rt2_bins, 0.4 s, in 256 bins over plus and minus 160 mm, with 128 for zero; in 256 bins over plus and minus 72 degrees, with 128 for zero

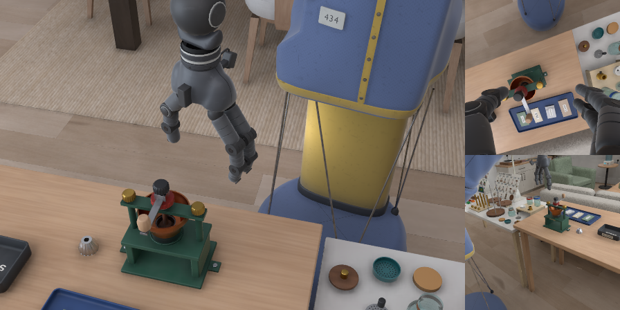R 707 -109 301, 0 1 -100, 22 97 1, 125, tips 0 -76 176, 15 72 178, -15 72 178. Camera 1332 227 925, -68 -31 -67, -41 91 0

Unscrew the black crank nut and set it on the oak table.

0 134 109 125 128 128 94 92 128 136 128 128 116 128 128 116 128
